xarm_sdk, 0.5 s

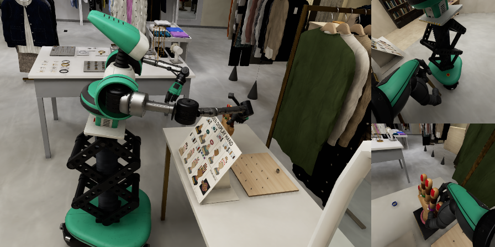R 632 -3 181, -38 35 -86, 65 76 3, 26, tips 16 19 106, 16 75 108, 6 44 76, -10 40 66, -21 39 59. L 311 354 122, -32 13 -94, 36 93 0, 26, tips 17 -18 106, 16 -75 108, 6 -43 74, -10 -40 66, -22 -39 59. Base. Camera 144 -1399 937, 15 86 -48, 99 -12 10
right.set_servo_cartesian([632.3, -2.8, 180.9, 178.0, -30.9, 140.8])
right.set_gripper_position(229)
right.move_thumb(16.2, 18.7, 106.5)
right.move_index(16.5, 75.3, 107.8)
right.move_middle(6.2, 43.7, 75.9)
right.move_ring(-9.9, 40.1, 66.0)
right.move_little(-21.3, 38.9, 59.3)
left.set_servo_cartesian([311.0, 353.8, 121.7, 179.7, -20.0, 159.1])
left.set_gripper_position(230)
left.move_thumb(16.7, -18.5, 106.2)
left.move_index(16.2, -75.4, 107.9)
left.move_middle(6.3, -43.5, 74.3)
left.move_ring(-9.8, -39.6, 66.2)
left.move_little(-21.6, -38.8, 59.4)
base.move(0.0, 0.0, 0.0)

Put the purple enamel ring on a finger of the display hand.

right.set_servo_cartesian([632.5, -2.7, 208.4, 178.0, -30.9, 140.7])
right.set_gripper_position(225)
right.move_thumb(16.2, 19.3, 106.8)
right.move_index(16.4, 75.3, 107.8)
right.move_middle(6.2, 42.8, 73.9)
right.move_ring(-10.0, 40.2, 65.7)
right.move_little(-21.0, 39.0, 59.3)
left.set_servo_cartesian([331.6, 329.8, 111.2, 179.7, -20.0, 154.9])
left.set_gripper_position(211)
left.move_thumb(15.7, -18.5, 106.2)
left.move_index(16.2, -74.2, 107.6)
left.move_middle(5.3, -43.5, 74.3)
left.move_ring(-9.8, -40.6, 66.2)
left.move_little(-20.6, -38.8, 59.4)
base.move(0.0, -0.1, 0.0)
